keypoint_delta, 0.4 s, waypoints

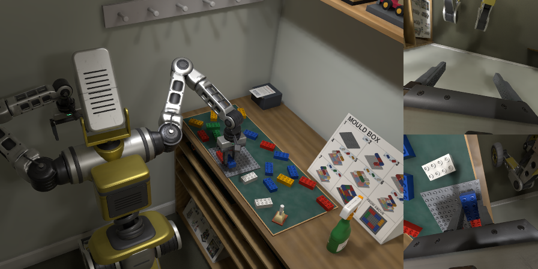R 151 1153 1271, 0 100 0, -92 0 -40, 31. L -487 1041 1285, 0 100 0, -89 0 -46, 110. Base. Camera 1216, 2 63 78, 100 -3 0

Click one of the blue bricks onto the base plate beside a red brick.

R500510500472500488528500512 L499500500 B500500500
